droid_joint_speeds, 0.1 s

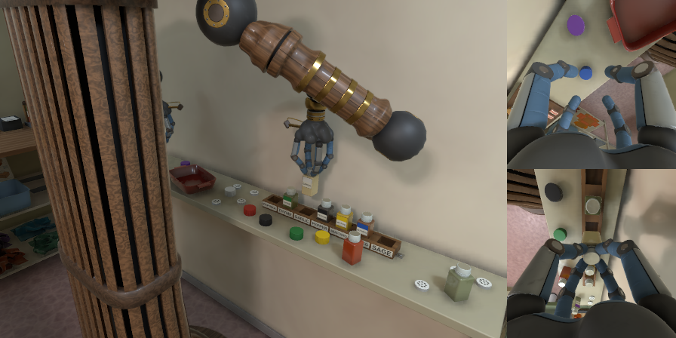R joints 67 58 -103 125 57 -98 102, 507 -231 1066, 0 0 -100, 74 -68 0, 27, tips 0 -24 178, 24 0 179, 0 23 179, -22 0 179. L joints -75 -55 81 115 54 -97 100, 441 560 1035, 0 0 -100, 0 -100 0, 75, tips 0 47 179, 47 0 179, 0 -47 179, -47 0 179. Torso joints 575. Base. Camera -485 -783 1531, 71 59 -39, 64 -77 1

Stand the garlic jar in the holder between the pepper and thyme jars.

[0.02, -0.14, -0.23, -0.23, -0.25, 0.21, -0.11, 0.94, 0.000, 0.000, 0.000, 0.000, 0.000, 0.000, 0.000, 0.000, 0.000, 0.000, 0.000, 0.000, 0.00, 0.00, 0.00, 0.00, 0.00, 0.00, 0.00, 0.62, 0.000, 0.000, 0.000, 0.000, 0.000, 0.000, 0.000, 0.000, 0.000, 0.000, 0.000, 0.000, 0.000, 0.000, 0.000, 0.00]
